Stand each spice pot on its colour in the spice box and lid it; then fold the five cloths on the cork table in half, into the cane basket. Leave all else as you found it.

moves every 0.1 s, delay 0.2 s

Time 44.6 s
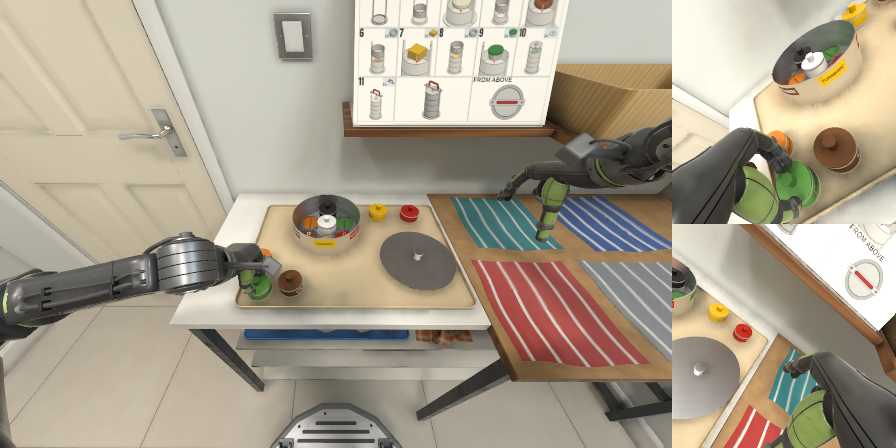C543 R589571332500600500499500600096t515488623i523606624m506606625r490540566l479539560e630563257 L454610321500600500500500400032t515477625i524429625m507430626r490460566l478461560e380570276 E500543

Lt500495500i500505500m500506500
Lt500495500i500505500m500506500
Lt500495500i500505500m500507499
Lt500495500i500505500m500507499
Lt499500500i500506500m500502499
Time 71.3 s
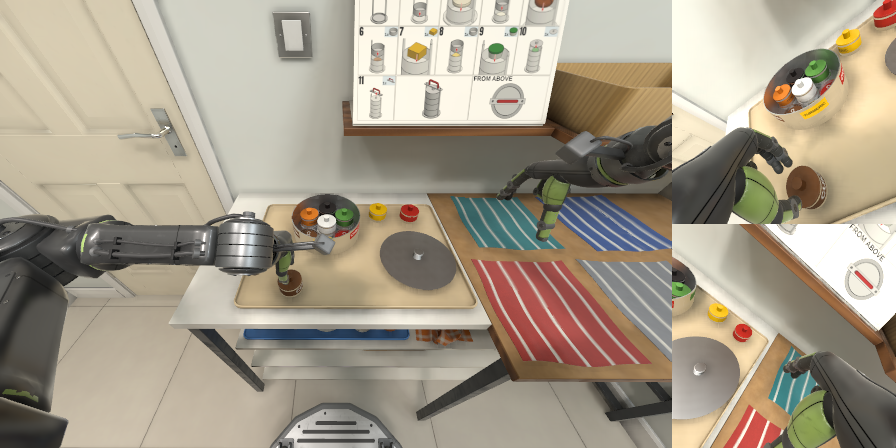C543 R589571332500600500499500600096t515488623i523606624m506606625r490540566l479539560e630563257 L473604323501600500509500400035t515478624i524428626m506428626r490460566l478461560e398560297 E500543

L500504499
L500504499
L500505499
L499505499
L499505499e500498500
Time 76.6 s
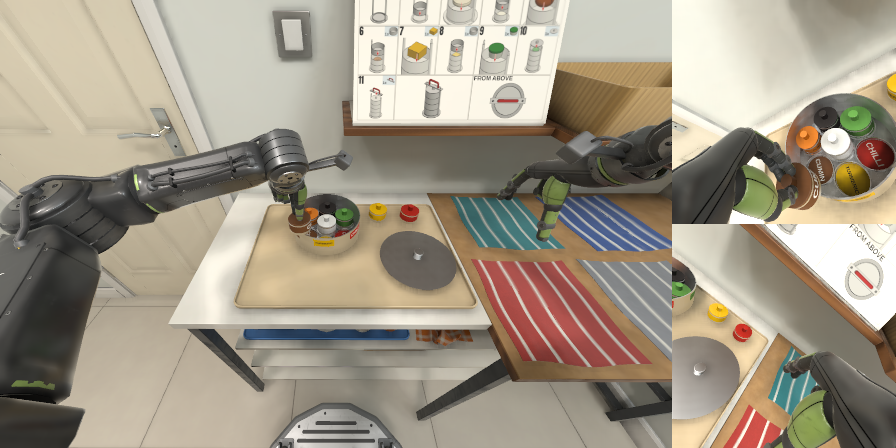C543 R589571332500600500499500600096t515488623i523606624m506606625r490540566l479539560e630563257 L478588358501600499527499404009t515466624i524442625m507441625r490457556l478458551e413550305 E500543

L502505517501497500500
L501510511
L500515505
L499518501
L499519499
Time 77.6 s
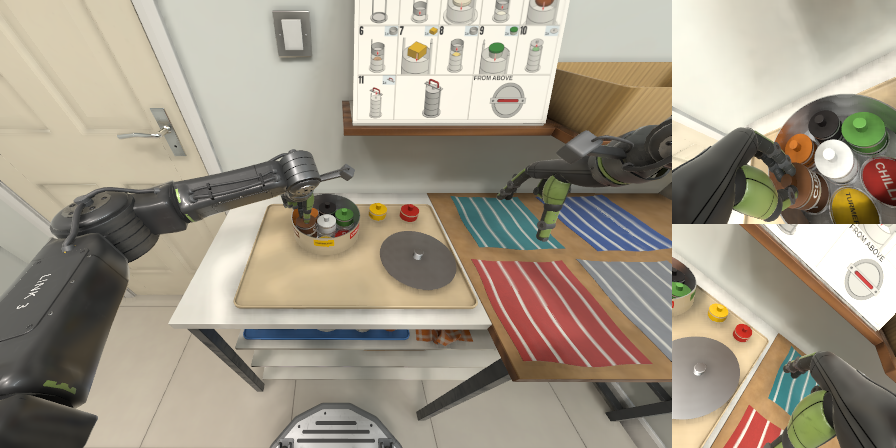C543 R589571332500600500499500600096t515488623i523606624m506606625r490540566l479539560e630563257 L479604367500600500531500405009t515466624i524442625m507441625r490457556l478458551e417559307 E500543

hold
hold
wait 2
L499500499
L499502499
L499503499
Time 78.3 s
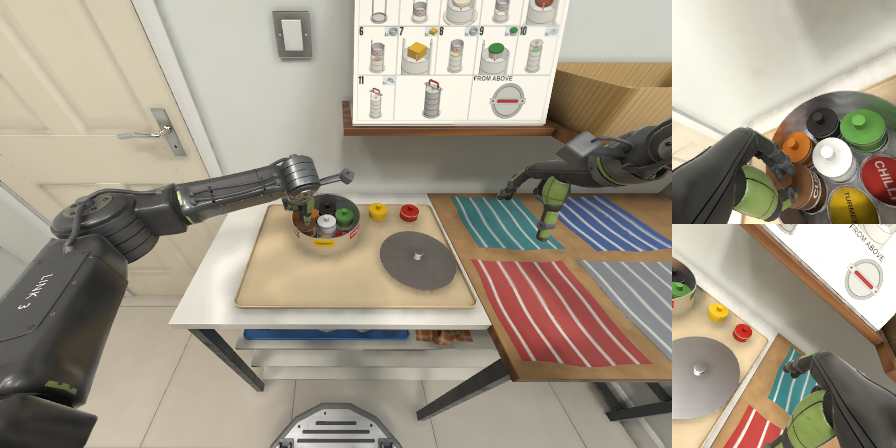C543 R589571332500600500499500600096t515488623i523606624m506606625r490540566l479539560e630563257 L479604367501600500531500405009t515466624i524442625m507441625r490457556l478458551e417558307 E500543

L499503498
L500503499
L500503499
L499503499
L499503499
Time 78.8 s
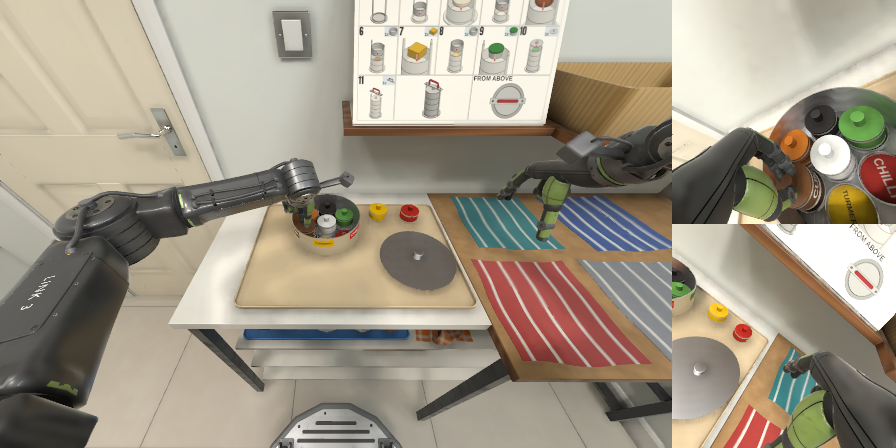C543 R589571332500600500499500600096t515488623i523606624m506606625r490540566l479539560e630563257 L479607367501600500531500405009t515466624i524442625m507441625r490457556l478458551e417559307 E500543

L499503499
L499503499
L499503499
L499503499
L499499499
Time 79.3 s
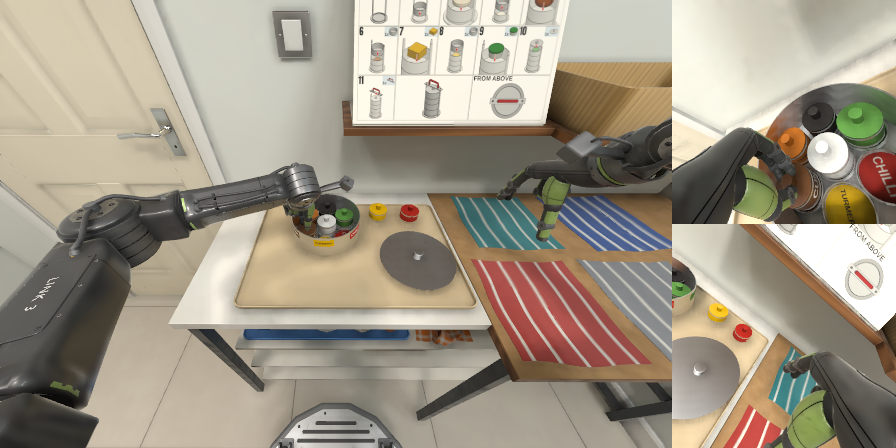C543 R589571332500600500499500600096t515488623i523606624m506606625r490540566l479539560e630563257 L479609367501600500531500405009t515466624i524442625m507441625r490457556l478458551e417561307 E500543

hold
hold
hold
hold
hold
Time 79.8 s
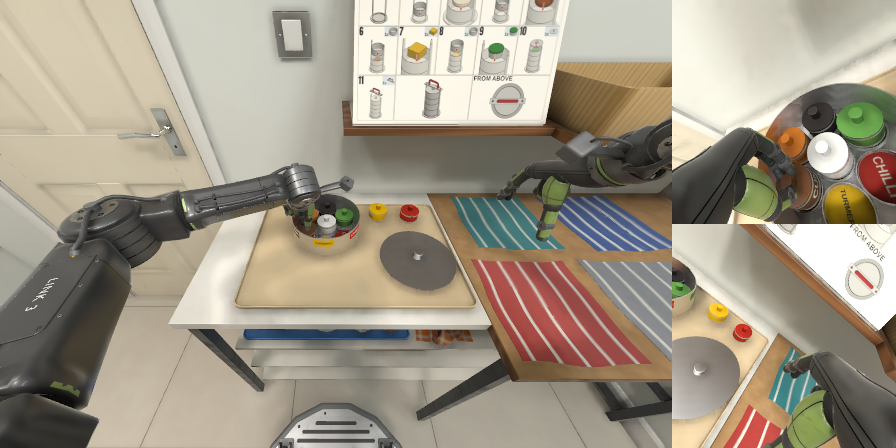C543 R589571332500600500499500600096t515488623i523606624m506606625r490540566l479539560e630563257 L479609367501600500531500405010t515466624i524442625m507441625r490457556l478458551e417561307 E500543

Lt500490497i499505499
Lt500495499i500502499m500503499
Lt500501500i500499500m500499500
Lt500503500i500497500m500497500
Lt500504500i500495500m500495500
Lt500508500i500491500m500492500r500502502l500501501
Lt500506500i500493500r500502506l501502505
Lr500500505l500502504
Lr500501503l501502506
Lr500500502
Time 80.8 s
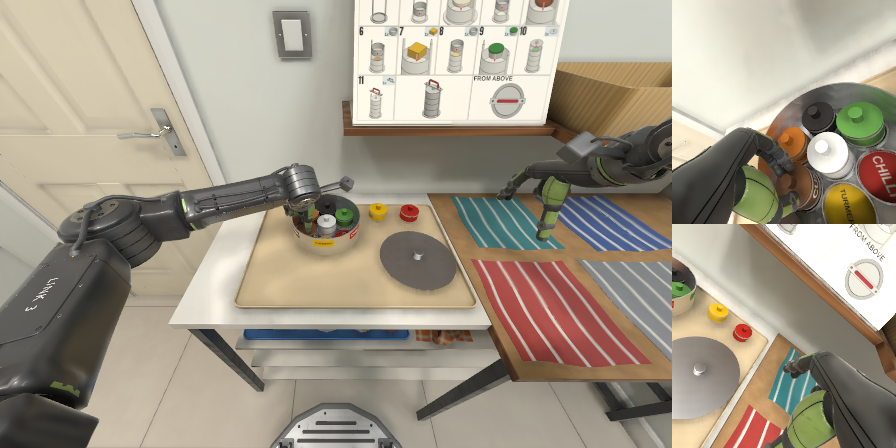C543 R589571332500600500499500600096t515488623i523606624m506606625r490540566l479539560e630563257 L479609367501600500531500405027t515474624i524432625m507432625r490459560l478460553e417561307 E500543

Ll501501504
Lr500500502
Lr500500502
Rt500502501i500498501m500498500
R496501502t500504501i500496501l500500499 L499493499r500500502
R492505506501500500500t500501500m500499500l500500499 L499484499t500501500i500499500
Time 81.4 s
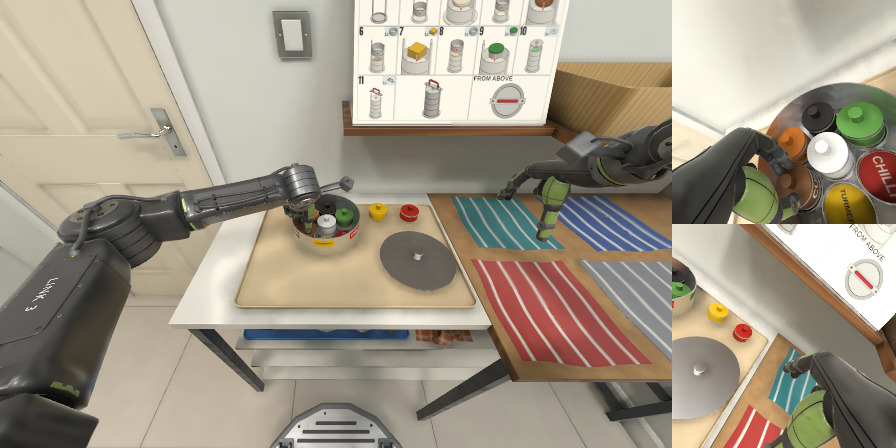C543 R589571332500600500499500600096t515488623i523606624m506606625r490540566l479539560e630563257 L479609367501600500531500405028t515475624i524432625m507431625r490459564l479461559e417561307 E500543

R489508509t500504501i500496501m500496500 L499478500
R489509509501500500500i501498500m500498500l500500501 L499477500
R489508509502500500500t500504501i501498500m500495500 L496480498500501500500
R488508510t500506501i500498500m500499500l501500500 L492483496500504500500
R487509510502500499500t500501500i500500499m500499500l501500500 L484489494500507500500
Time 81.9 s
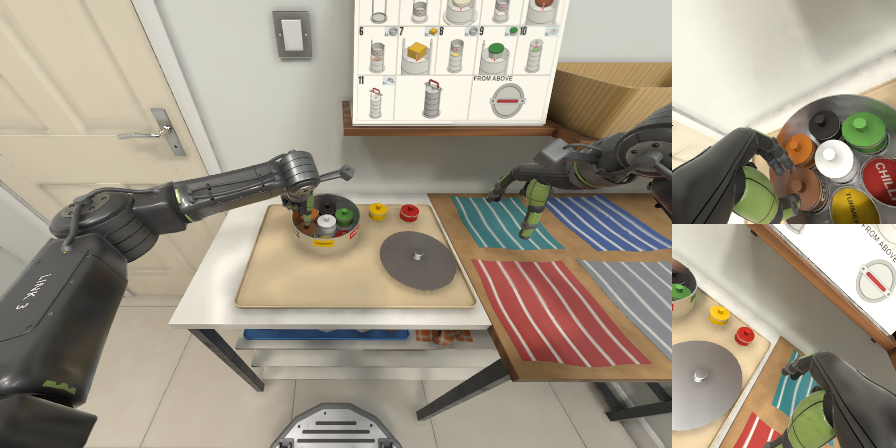C543 R585575336500600501499499600093t515493624i524600626m506602625r490540566l479539560e628566262 L479600367501600500531500405029t515475624i524431625m507431625r490459565l479461559e417556307 E500543

R487510511t500504501i500498500m500497500 L477495493500510500500
R486511512502500500500t500514501i500493501m500491500r500501498l500500498 L473498492500513500500
R485511512502500500500t500503499i500494500m500493500r500501500l499500500 L473498491500514500500e468498482
R486511512502500500500m500495500 L473498491500513500500
R486512513502500500500t500497499i500498500m500495500r500500501l500500501 L473498491500513500500
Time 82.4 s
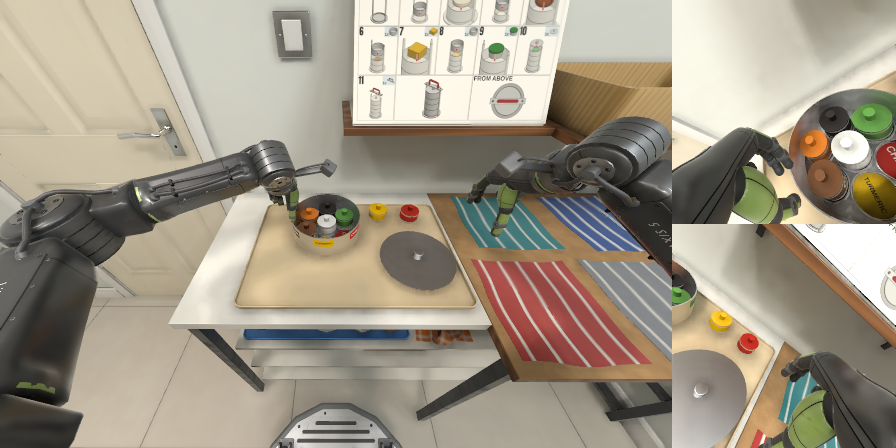C543 R578581343500600504499496600076t515504626i524594626m506595625r490540565l479539559e624570268 L469596363500600500513500401029t515475624i524431625m507431625r490459565l479461559e402555300 E500543

R485513514502500500500t500503500i500495500m500495500 L473499491499513499500
R484513514502500500500t500508500m500495500 L474499492499513499500
R484512515503500500500t500509500m500495500 L475498492500512500500
R484513515t500505500i500496500m500495500 L477498492500511500500
R484514515502501500500t500504500i500495500m500495500 L479498493500510500500
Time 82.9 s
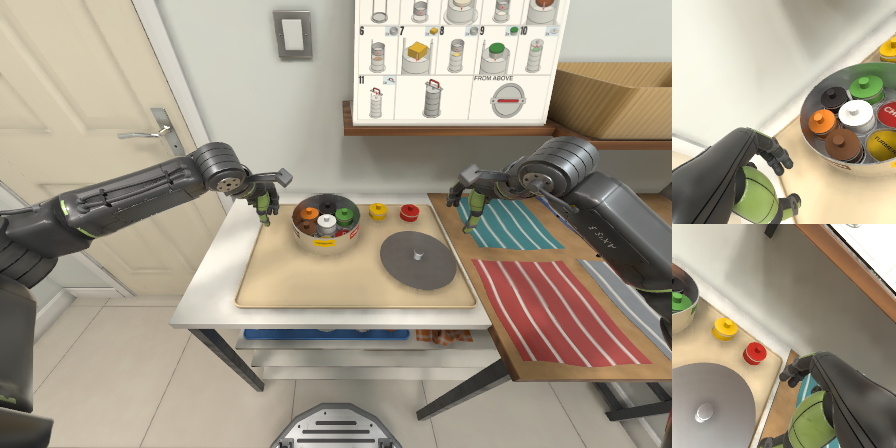C543 R570588351500600508499492600067t515506625i524588625m506588625r490541566l479539560e619575275 L454595359500600500488500401029t515475624i524431625m507431625r490459565l479461559e388556288 E500543

R484514515503501499500t500504500i500493500m500495500 L480498494500510500500
R486512515m500495500 L481499494500509500500
R489510517502500500500t500504500i500495500m500495500 L483499494500508500500
R493507520t500504500i500495500m500495500 L488498495500506500500
R496504522t500504500i500495500m500496500
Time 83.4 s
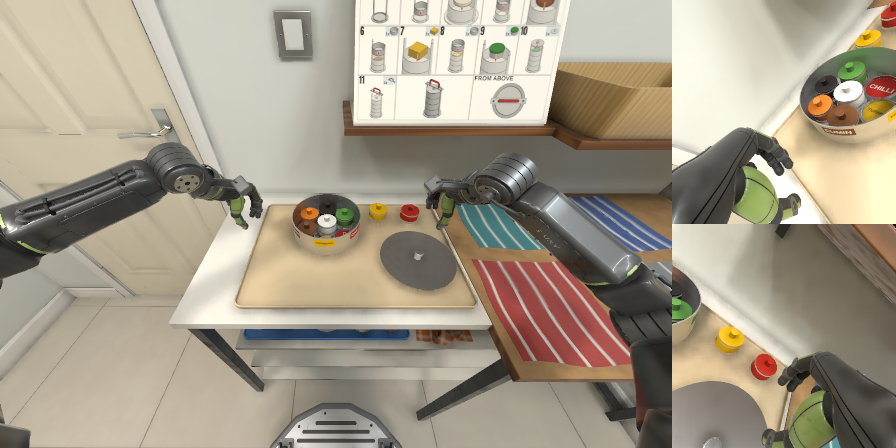C543 R562596361500599512500488599051t515513625i524579625m506579625r490541566l479539560e613580282 L442595356500600500469500405029t515475624i524431625m507431625r490459565l479461559e381557279 E500543

R498502522t500504500
R499502522m500498500
R499502521t500501500i500499500
R498501519t500504499i500497499m500497499 L500499499
R498501518t500501500i500499500m501499500
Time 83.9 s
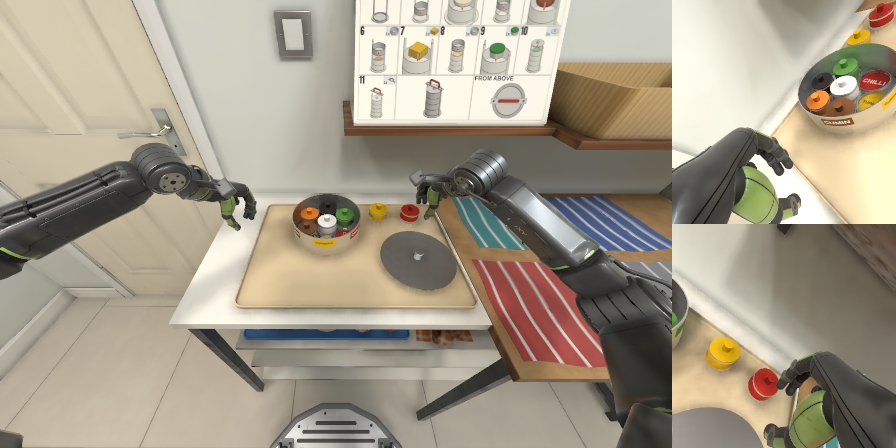C543 R560599373500599512500488599042t515518625i524575626m506575625r490541566l479539560e606580288 L441595355500600500466500406029t515475624i524431625m507431625r490459565l479461559e380557278 E500543

R499501518t500504500i500498500m500498500
R499502517t499500500i500500501m500500501
R499503515t500504500i500498500m500498500e488502508
R499505511t499500500i501500500m501500500
R500508507i500500499
